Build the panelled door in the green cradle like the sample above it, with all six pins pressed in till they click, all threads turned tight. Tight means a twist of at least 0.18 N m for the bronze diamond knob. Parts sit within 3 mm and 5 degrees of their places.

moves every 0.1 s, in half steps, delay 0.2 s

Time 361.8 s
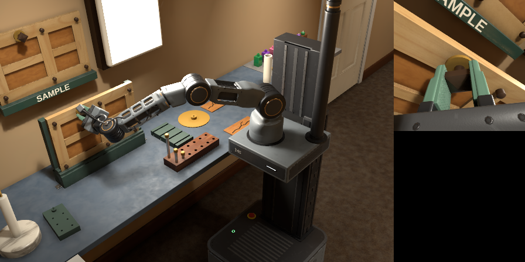C534 R379714606429499570550429550027e491688596

hold
hold
hold
hold
hold
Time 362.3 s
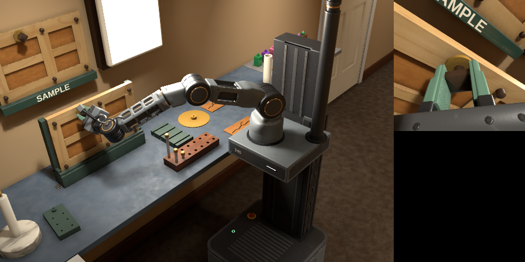C534 R379714606429499570550429550029e491688596

hold
hold
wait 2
R510500490
R522500479
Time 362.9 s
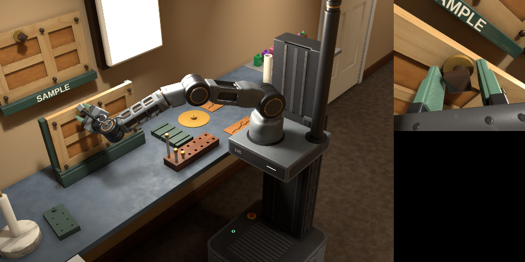C534 R379714606429499571551430550045e491688596

R534498468
R541500460
R549500451
R557500443
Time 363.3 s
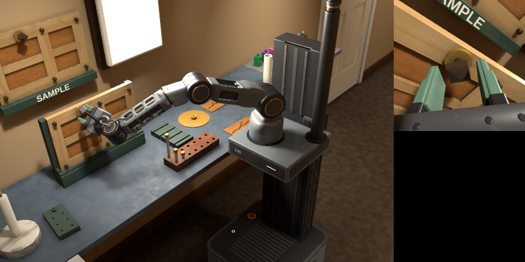C534 R384714601429499571551430550045e494683593

R562500437
R561500440
R547500455
R530500471
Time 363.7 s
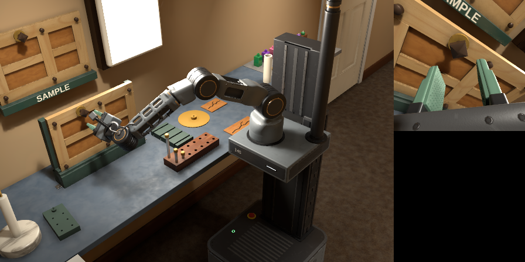C534 R396714589429499570551430550045e501676587

R514500487
hold
hold
hold
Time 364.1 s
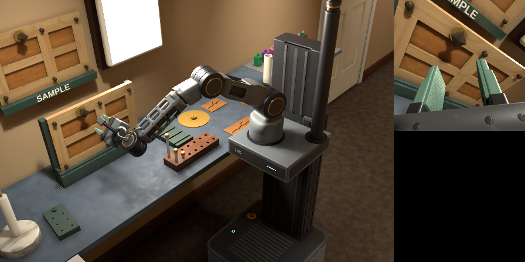C534 R402714583429499571551430550045e503675585

hold
hold
hold
hold
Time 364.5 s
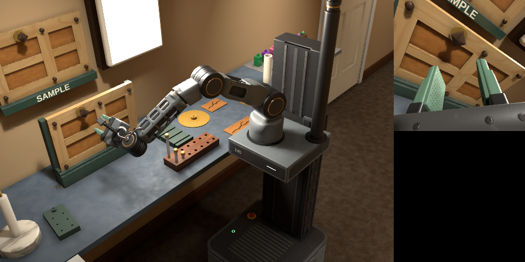C534 R402714583429499571551430550045e503675585

hold
hold
hold
hold
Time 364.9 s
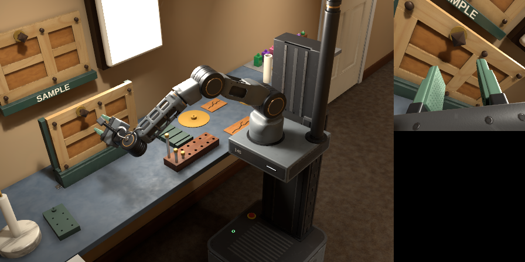C534 R402714583429499571551430550045e503675585

done
